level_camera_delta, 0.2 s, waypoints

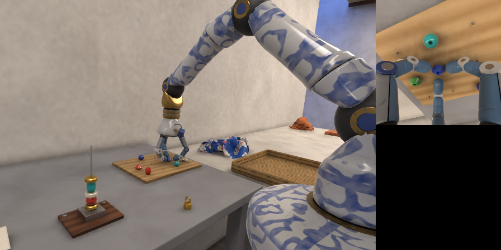R -51 254 766, -1 100 0, -100 -1 8, 29, tips 0 -22 133, 19 11 132, -20 11 132. Base. Camera 272, 1 16 99, 100 -7 0

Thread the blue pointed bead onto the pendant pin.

R500508500500500500501t500500500i500500500m500500500 B500500500
